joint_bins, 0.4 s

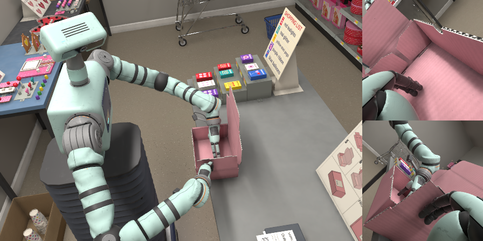R joints 10 54 -13 111 115 -58 -39, 418 -215 891, 18 39 -90, 38 82 43, 53, tips 13 6 105, 18 72 105, 3 72 105. L joints 55 25 -53 75 100 -71 -28, 481 -7 813, 1 -2 -100, 2 100 -2, 81, tips 13 11 103, 18 -89 104, 3 -90 105. Torso joints 264. Base. Camera 349 -1020 1832, 1 78 -63, 99 -11 -12

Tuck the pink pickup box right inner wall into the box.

180 127 98 106 149 88 135 172 128 128 128 128 128 128 128 129 128 128 128 128 128 128 128 128 255 128 128 128 128 128 128 128 128 128 128 128 128 128
